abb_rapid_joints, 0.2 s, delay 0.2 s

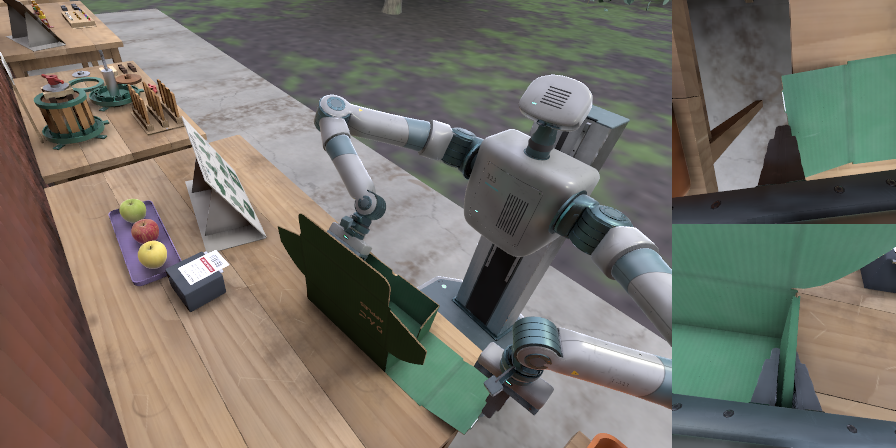R joints 107 37 -117 124 -132 64 -87, 659 -139 31, 65 11 -75, 15 -99 -1, 14. L joints 98 60 -93 112 95 -93 60, 546 355 42, 1 1 -100, 14 -99 -1, 0. Torso joints 516. Base. Camera 1055 444 868, -45 -61 -66, -83 56 5
T_ROB_R: MoveAbsJ [107.1,37.4,-116.6,123.5,-132.2,63.6,-87.1], vmax, fine, tool0;
T_ROB_R: g_MoveTo 13.8;
T_ROB_L: MoveAbsJ [98.3,60.0,-93.0,111.5,94.7,-92.6,59.8], vmax, fine, tool0;
T_ROB_L: g_MoveTo 0.0;
Set_torso [515.5];
Set_base [0.0,0.0,0.0];

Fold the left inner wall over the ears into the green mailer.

T_ROB_R: MoveAbsJ [104.3,37.3,-117.2,123.7,-139.4,64.7,-83.9], vmax, fine, tool0;
T_ROB_R: g_MoveTo 13.1;
T_ROB_L: MoveAbsJ [102.1,54.6,-90.0,110.1,99.8,-96.6,64.0], vmax, fine, tool0;
Set_torso [514.1];
Set_base [-0.1,-0.2,0.0];
